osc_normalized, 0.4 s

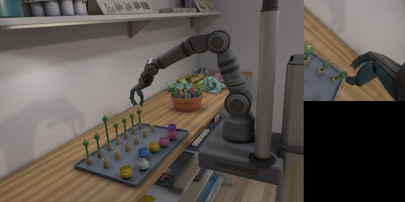R 538 55 144, 0 -1 -100, 99 -15 0, 31, tips 12 18 104, 20 61 105, 6 61 105. Base. Camera -167 1029 524, 51 -81 -30, -85 -51 -8

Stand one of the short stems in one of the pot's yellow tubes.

[0.005, 0.003, -0.016, 0.000, 0.000, 0.000, 0.24, 0.000, 0.000, 0.000, 0.000, 0.000, 0.000, 0.000, 0.000, 0.000, 0.000, 0.000, 0.000]
